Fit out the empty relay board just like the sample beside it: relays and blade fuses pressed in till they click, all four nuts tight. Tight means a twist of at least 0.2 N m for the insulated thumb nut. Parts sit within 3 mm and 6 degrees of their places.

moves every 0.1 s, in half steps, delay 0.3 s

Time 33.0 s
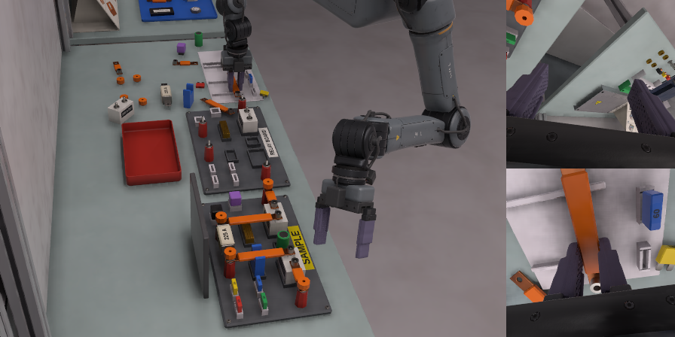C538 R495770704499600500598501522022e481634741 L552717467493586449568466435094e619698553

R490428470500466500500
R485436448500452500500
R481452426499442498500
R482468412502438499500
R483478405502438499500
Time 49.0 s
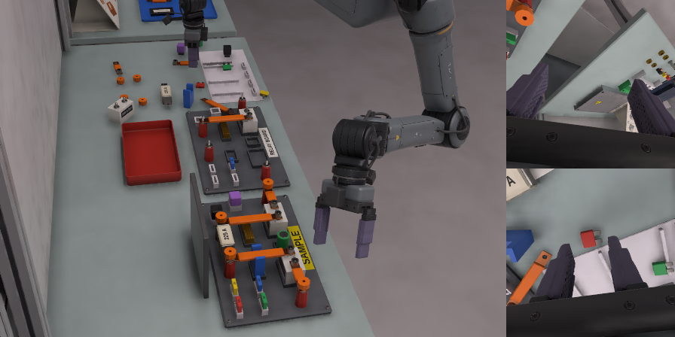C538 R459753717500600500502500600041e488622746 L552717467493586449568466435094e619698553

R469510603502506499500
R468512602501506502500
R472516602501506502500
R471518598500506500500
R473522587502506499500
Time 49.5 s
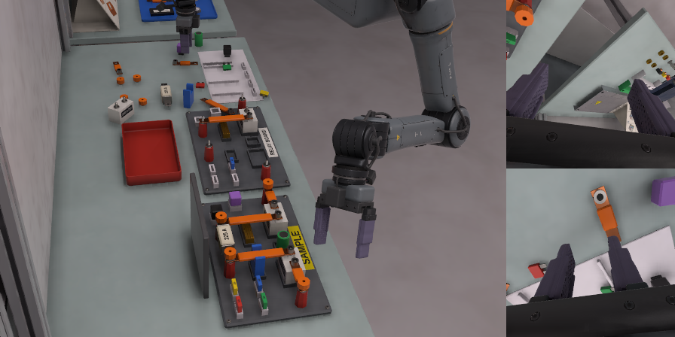C538 R450756745500600500508500600041e490621747 L552717467493586449568466435094e619698553

R478522567
R489514537501502502500
R496504512
hold
hold
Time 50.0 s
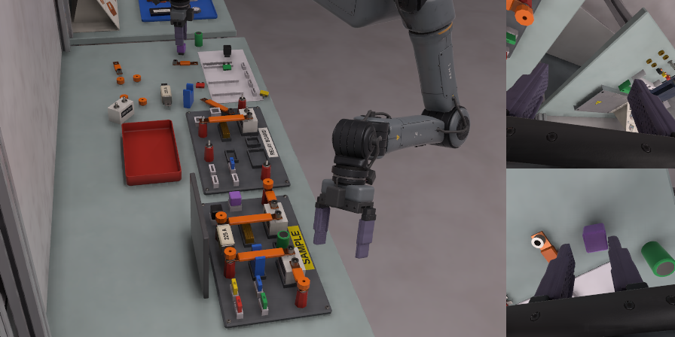C538 R444761768501600500513500599041e483629742 L552717467493586449568466435094e619698553

R500522500500498500500
R500540500
R501542497500498500500
R500530500
R501516502
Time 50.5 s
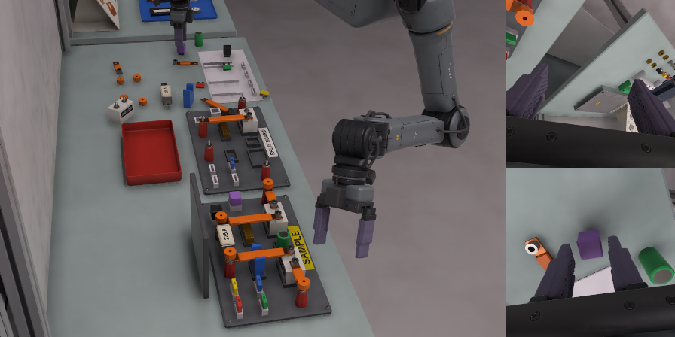C538 R444764769500600500512500599041e482631741 L552717467493586449568466435094e619698553

hold
hold
hold
R500498500500500500460
hold
hold
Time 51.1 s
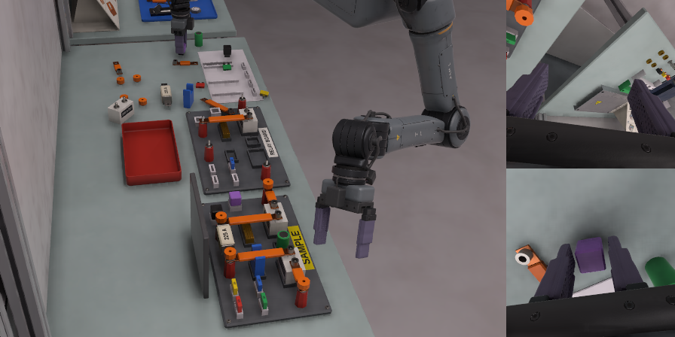C538 R444770768500600500512500599041e479638738 L552717467493586449568466435094e619698553

hold
hold
hold
R501490497
R503472492
R508462473
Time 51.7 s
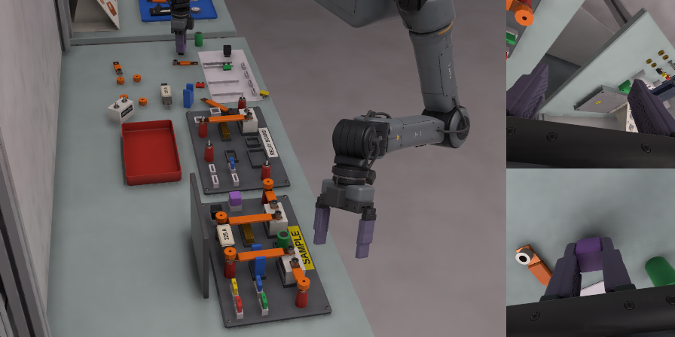C538 R444770768500600500512500599027e479637738 L552717467493586449568466435094e619698553

R519468445499496498500
R530478419499494498500
R533482407500492500500
R534484404500490500500
R534486402499490498500
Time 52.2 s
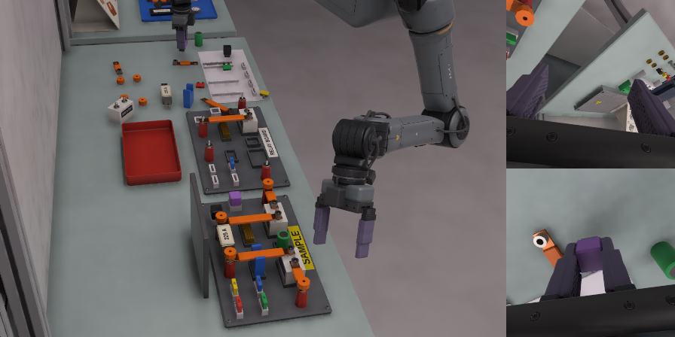C538 R446763762500600500511500599027e483629743 L552717467493586449568466435094e619698553

R534488402499490498500
R535488401500490500500
R535490401500492500500
R535492401499492498500
R533492400497490499500
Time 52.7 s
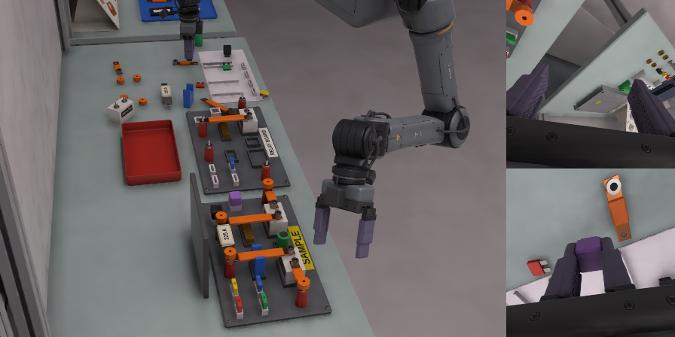C538 R455759736500600500502500600027e488622746 L552717467493586449568466435094e619698553

R534494402498490501500
R535494401500490500500
R535496401500490500500
R535498401500490500500
R535500401499490498500e454536461
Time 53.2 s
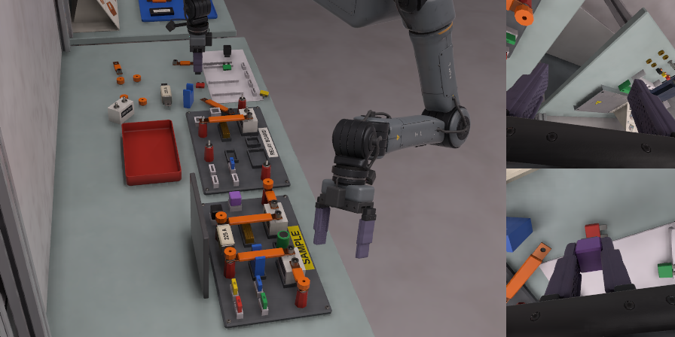C538 R466756706500600500492500600027e484625744 L552717467493586449568466435094e619698553

R535504400499490498500
R531506401500492500500
R532514414500492500500
R525518429500492500500
R517516452
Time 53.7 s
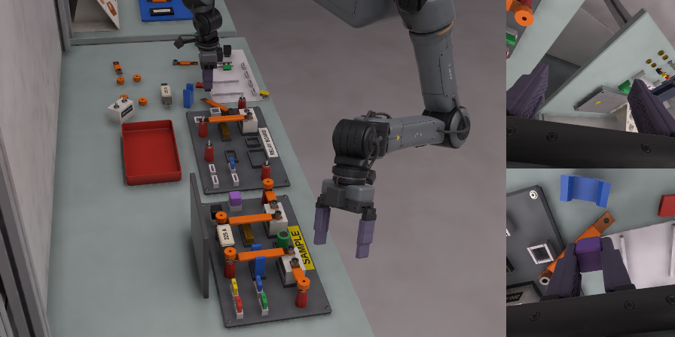C538 R474756681500600500483500599027e475633736 L552717467494586449568466435094e619698553

R510510477500498500500
R503504492
hold
hold
hold
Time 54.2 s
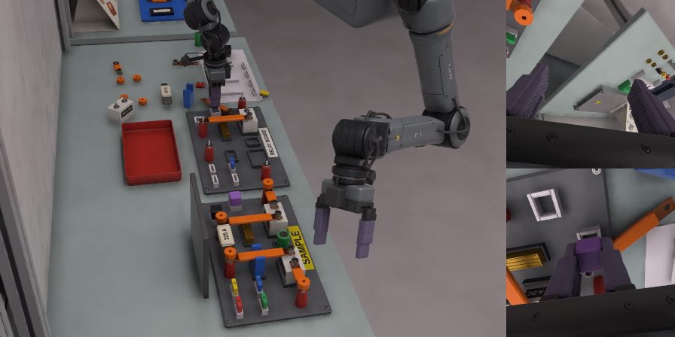C538 R480760664500600500478500598027e466643723 L552717467493585449568466435094e619698553

R501512502
R503522501
R503522501
R501520502
R500522500
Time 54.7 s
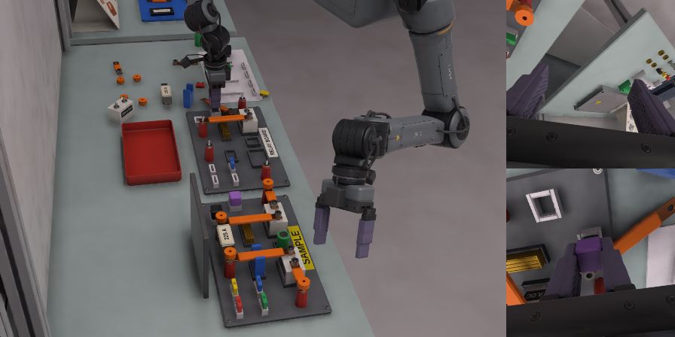C538 R480762664500600500478500598027e466644723 L552717467493586449568466435094e619698553

R500522500
R500518500
hold
hold
R500506500
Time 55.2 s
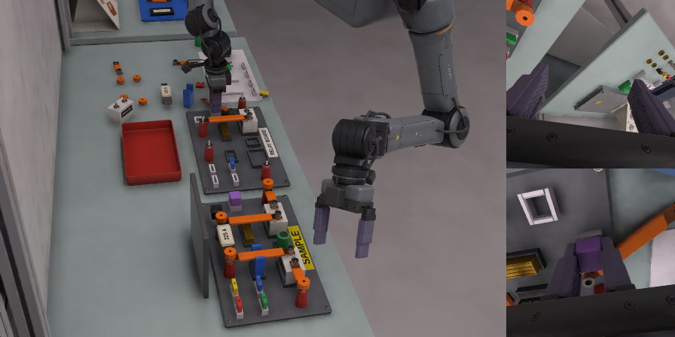C538 R481765664500600500478500598027e466646721 L552717467493586449568466435094e619698553

R500500500
R500498500
hold
hold
R499498498500500500513
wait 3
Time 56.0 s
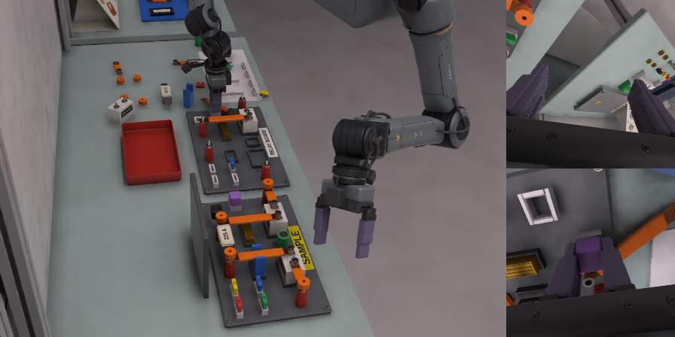C538 R481765664500600500478500598027e466646721 L552717467493586449568466435094e619698553

hold
R499500503
hold
hold
hold
R500476500500500500503
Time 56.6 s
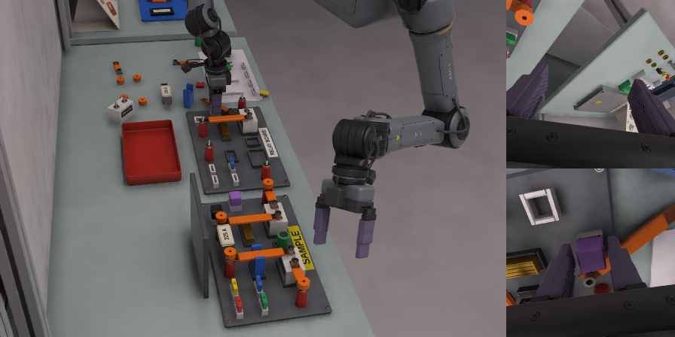C538 R481765664500600500478500598040e466646721 L552717467493586449568466435094e619698553

R502454504
R500454522
R502468542
R503480570
R505486591500502500500
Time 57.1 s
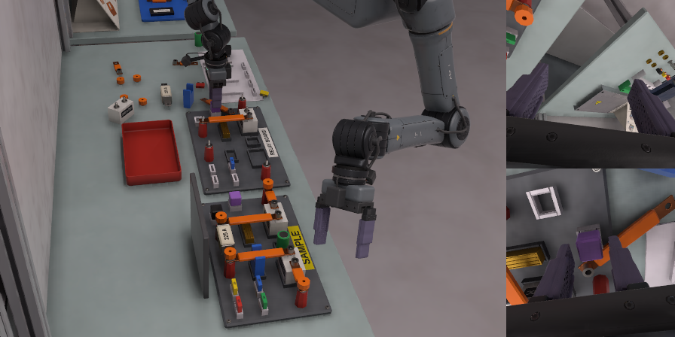C538 R481758665500600500478500598043e467643724 L552717467493586449568466435094e619698553

R507490601500504500500
R507494601500504500500
R505496602500504500500
R505498604500504500500
R505498602500504500500
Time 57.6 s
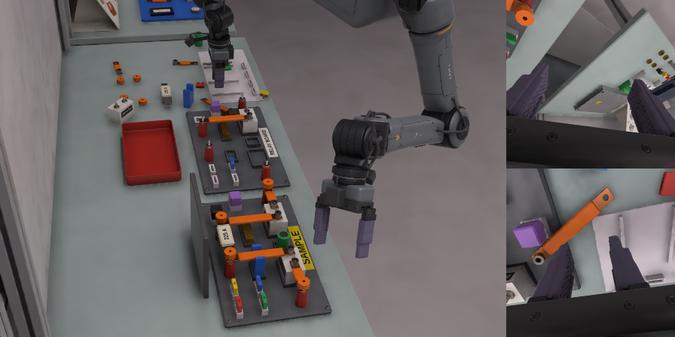C538 R482753690500600500480500598043e483628742 L552717467493586449568466435094e619698553

R505500602500504500500
R505502602500504500500e542466519
R505502602500504500500e542470518
R505502602
R505504602500504500500
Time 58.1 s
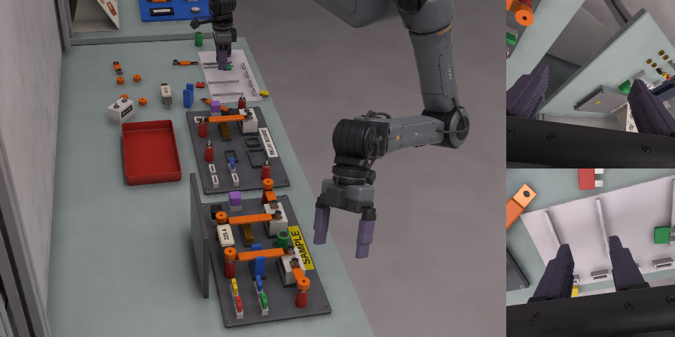C538 R483753718500600500484500599043e496616750 L552717467493586449568466435094e619698553

R505508602500504500500
R504510600500504500500
R505514602500504500500
R503518598
R503522583501502502500
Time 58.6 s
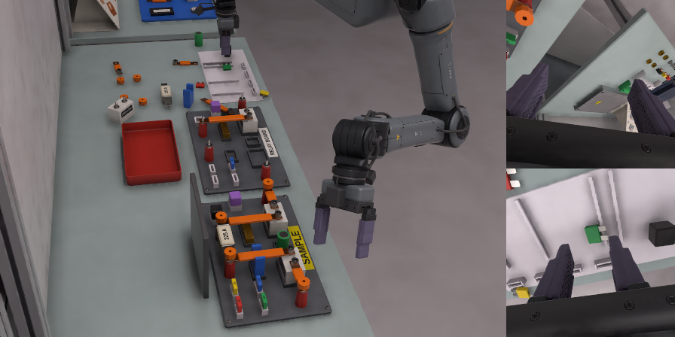C538 R484755744500600500487500599043e501611752 L552717467493586449568466435094e619698553

R503524566501504502500e466526486
R502516536
R502506510
R500500500502500499500
hold
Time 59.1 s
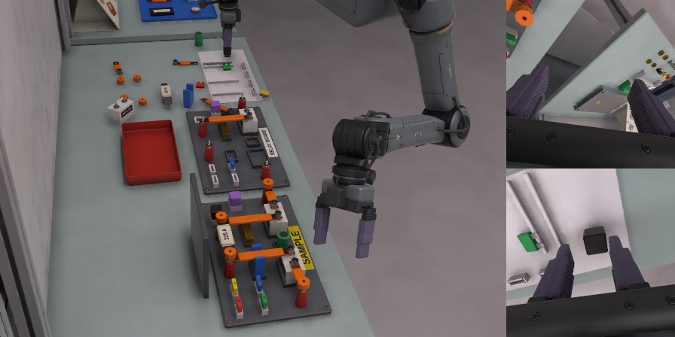C538 R486760766500600500490500599043e496616750 L552717467493586449568466435094e619698553

hold
R501520502500498500500
R501540502
R499542498
R500530500
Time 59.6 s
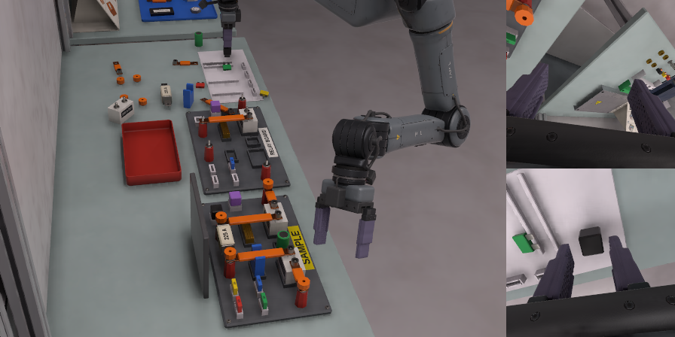C538 R485760766500600500490500599043e495616750 L552717467493586449568466435094e619698553

R501516502
hold
hold
hold
R499500498500498500460
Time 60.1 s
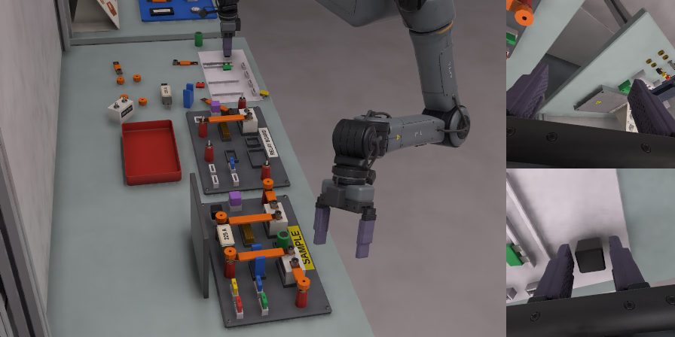C538 R486769767500600500489500599043e489625747 L552717467493586449568466435094e619698553

R499500498500498500460
R500500500500500500460
hold
R500500500500500500468
hold
R501490497
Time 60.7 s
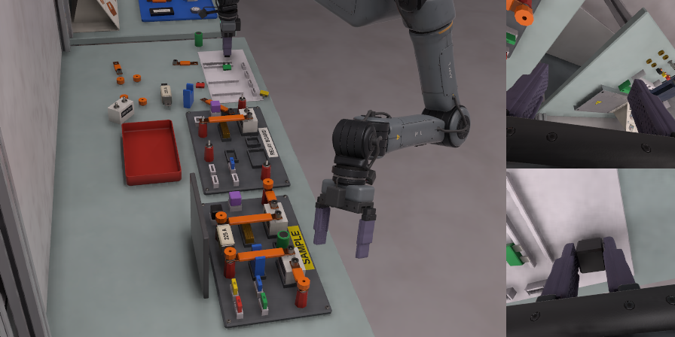C538 R486769767500600500488500599027e489625747 L552717467493586449568466435094e619698553

R499470492
R496460474
R492462443e519456510 Le500502500
R488470418
R488474406500498500500
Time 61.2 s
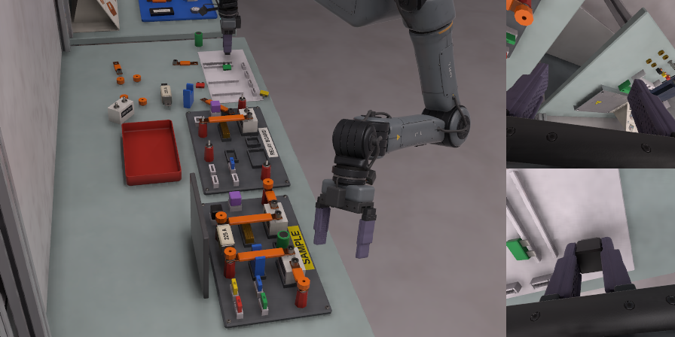C538 R485764765500600500488500599027e491622748 L552717467493586449568466435094e619698553

R485474400500496500500
R487476399
R485478400497498499500
R485480400497498499500
R485482400500496500500
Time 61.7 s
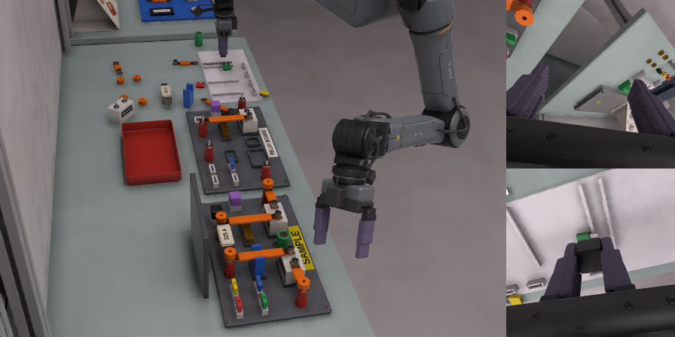C538 R482756738500600501486499599027e495612750 L552717467493586449568466435094e619698553

R486484398
R486484398500498500500
R487486399500498500500
R486490398500496500500
R486492396
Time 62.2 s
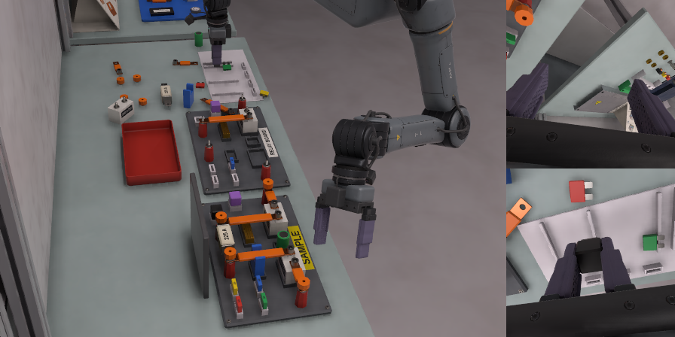C538 R478751713500600500484500599027e493615749 L552717467493586449568466435094e619698553

R486494398499498498500
R486496398499496498500
R486502398500496500500
R486508398e439560434
R485518400500498500500e439558425
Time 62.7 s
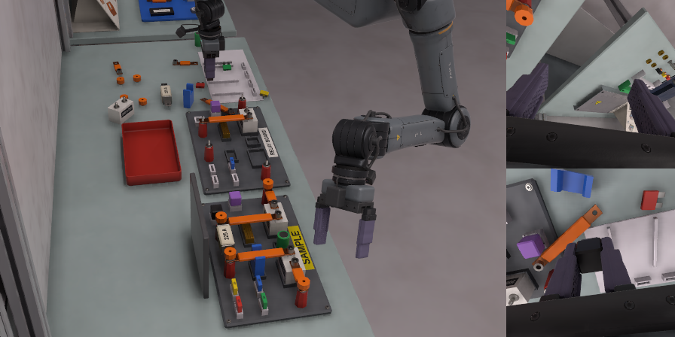C538 R474748682500600500481500598027e480630740 L552717467494586449568466435094e619698553

R484528403500496500500e448562420
R490538418
R495542439500498500500
R496534463
R497520482
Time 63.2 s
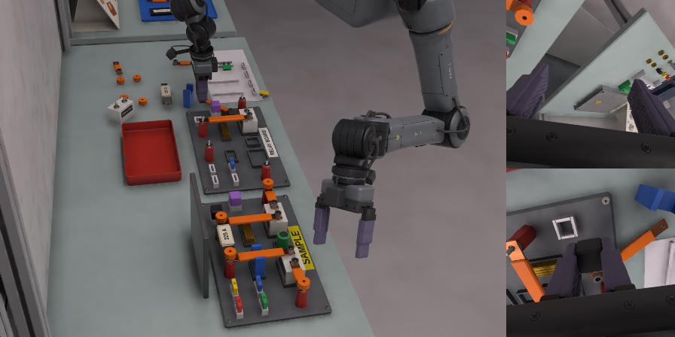C538 R470753658500600500478500598027e467644724 L552717467494586449568466435094e619698553

R498508494
hold
hold
R500510500
R500520500
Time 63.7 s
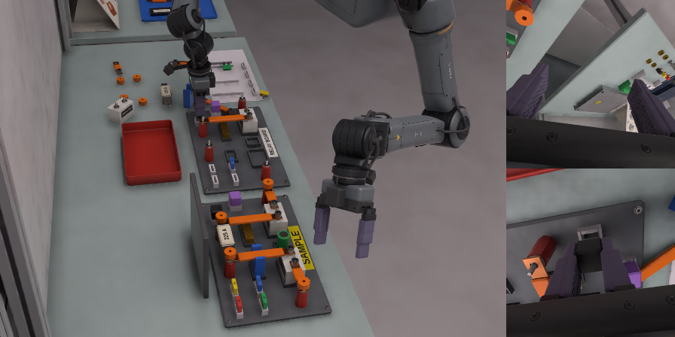C538 R469760651500600500478500598027e464651715 L552717467493586449568466435094e619698553

R503522501
R501520502
R500520500
R500522500
hold
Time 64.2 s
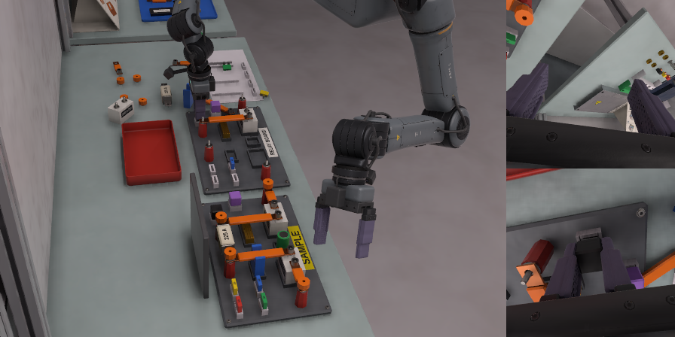C538 R469763651500600500478500597027e464653714 L552717467493586449568466435094e619698553

R500512500
hold
hold
R500504500
R500498500
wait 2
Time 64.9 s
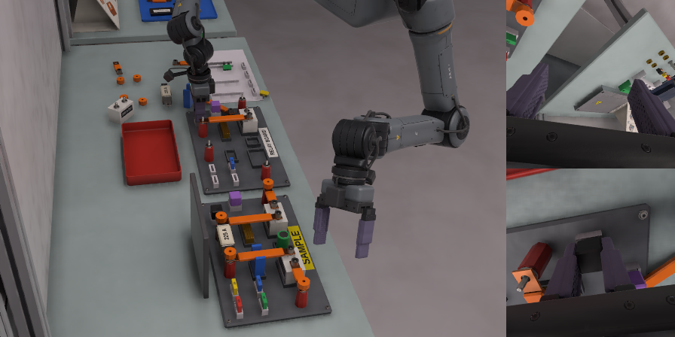C538 R469765651500600500478500597027e464654713 L552717467493586449568466435094e619698553

hold
R500498500500500500513
hold
hold
hold
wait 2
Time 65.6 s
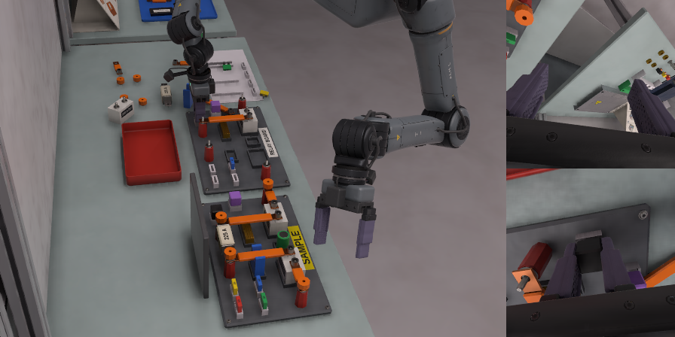C538 R469765651500600500478500597035e464654714 L552717467493586449568466435094e619698553

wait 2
R500470500
R501440502
R495426515
R493432531
R488450557500502500500
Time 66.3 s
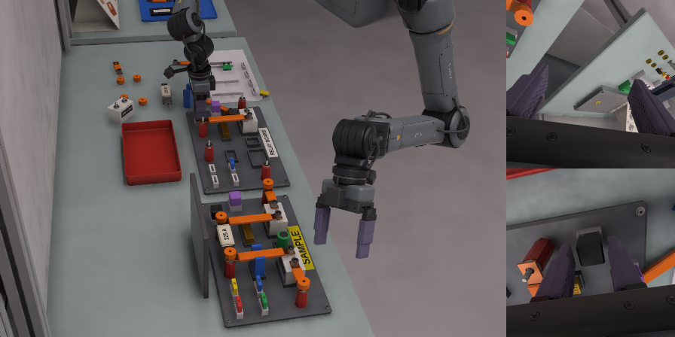C538 R470760651500600500478500597040e464653714 L552717467493586449568466435094e619698553

R483472580
R481492596500502500500
R478506600500504500500
R478516600
R479520602500502500500
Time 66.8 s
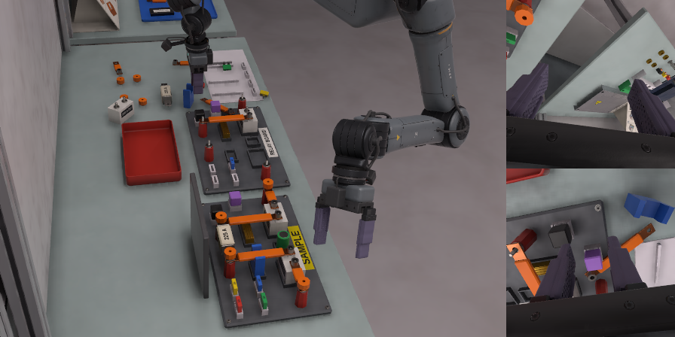C538 R466747665500600500479500598040e469640727 L552717467493586449568466435094e619698553

R479524602500502500500
R478524600500504500500
R477526598
R478526600501502502500
R480526599501504502500
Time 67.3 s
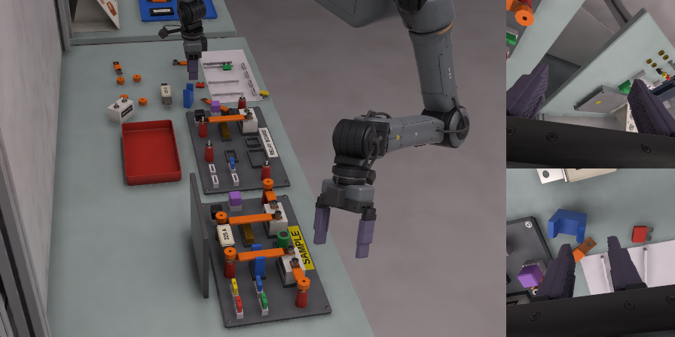C538 R460752696500600500482500598040e482627742 L552717467493586449568466435094e619698553

R480526599
R477528598500502500500
R478526600500502500500
R478526600500504500500
R479524597
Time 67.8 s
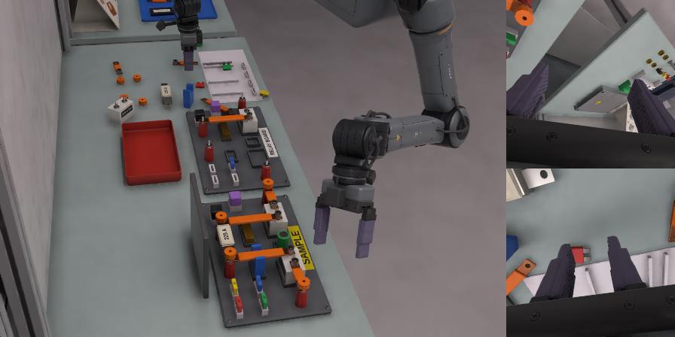C538 R455759720500600500484500599040e485625744 L552717467493586449568466435094e619698553

R481518586501502502500
R486510571501502502500
R491504541
R496502512
hold
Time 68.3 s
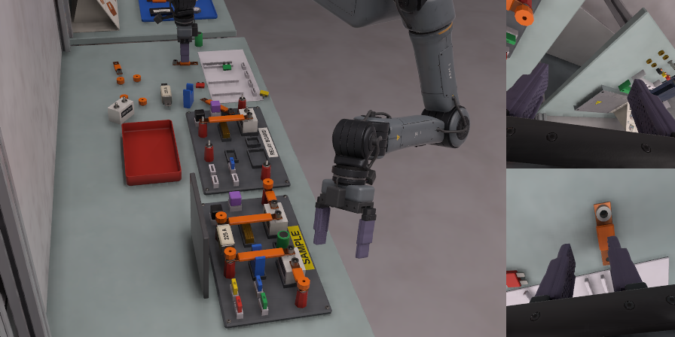C538 R449765746500600500487500599040e484628743 L552717467493586449568466435094e619698553

hold
R502520499500500500496
R502538499
R503538497
R500528500
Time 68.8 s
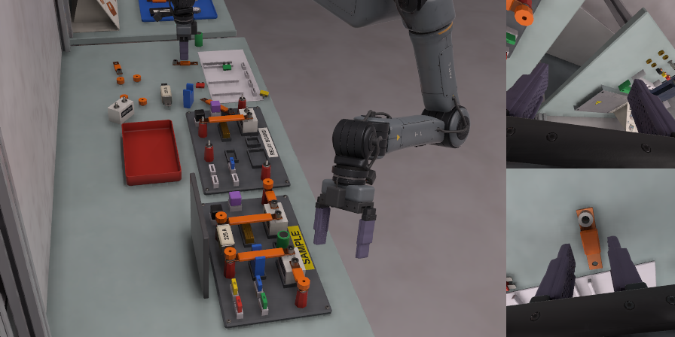C538 R448766749499600500487500599040e484629743 L552717467493586449568466435094e619698553

R501516502e492508490
hold
hold
hold
R500500500
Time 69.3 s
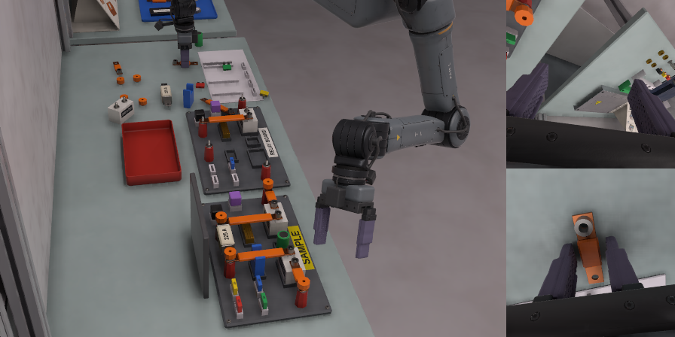C538 R449774749499600500487500599036e481635740 L552717467493586449568466435094e619698553

hold
hold
R500500500500500500464
hold
hold
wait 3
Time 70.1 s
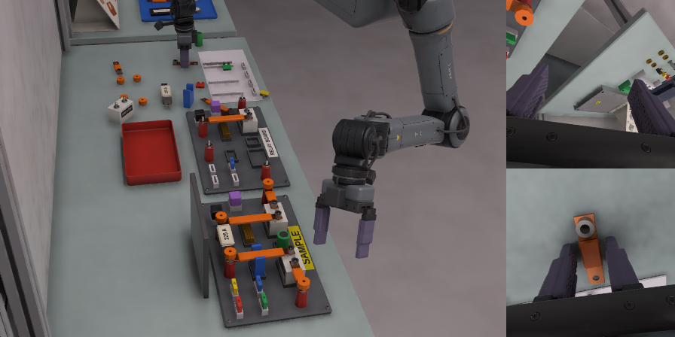C538 R449774749499600500487500599036e481635740 L552717467493586449568466435094e619698553

R501488497
R505470491
R514460477500494500500
R530460451500482500500
R545464425500468500500
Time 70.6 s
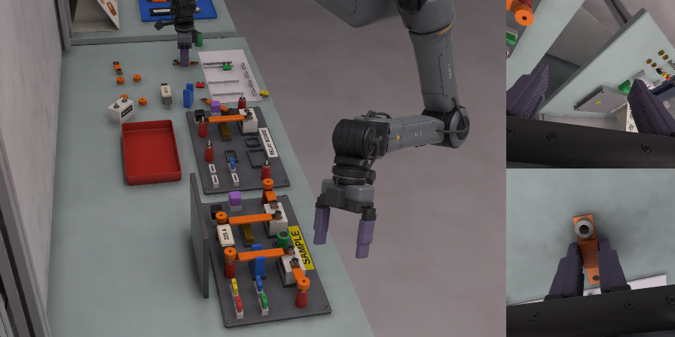C538 R449773749500600500487500599022e481634740 L552717467493586449568466435094e619698553

R555468413500456500500
R556470410499450498500
R557472408499448498500
R557472408500446500500
R559474407500446500500
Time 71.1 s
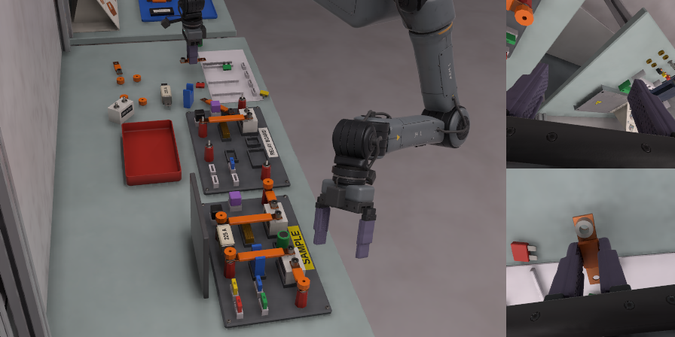C538 R458762734499600500465499594022e487624745 L552717467493586449568466435094e619698553

R557474408499448498500
R557474406499448498500
R557476406500448500500
R560480404500448500500
R560482404499448498500
